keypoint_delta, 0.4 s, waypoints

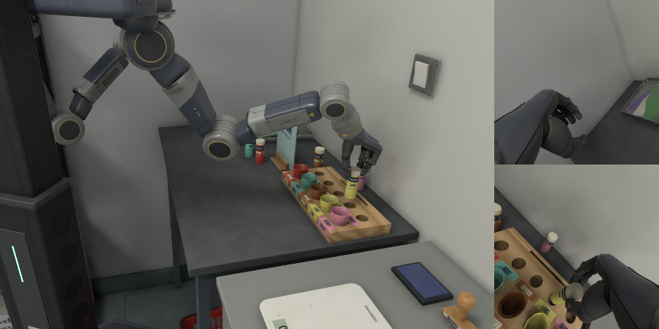R 292 454 909, -1 100 0, 88 1 47, 24, tips 15 26 124, 24 65 125, 6 65 126, -10 42 56, -22 42 51. L -248 339 1373, 31 89 34, -20 41 -89, 28, tips 15 -25 125, 21 -68 126, 4 -68 125, -12 -69 121, -27 -71 109. Base. Camera 1451, 1 44 90, 100 -3 0

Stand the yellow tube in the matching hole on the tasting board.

R500518500515500507489500493t501510498i499495499m500494498r500499501l501500501 L500500500498502496500498504t499501500i500500500m500500500r500500500l500500500 B500500500
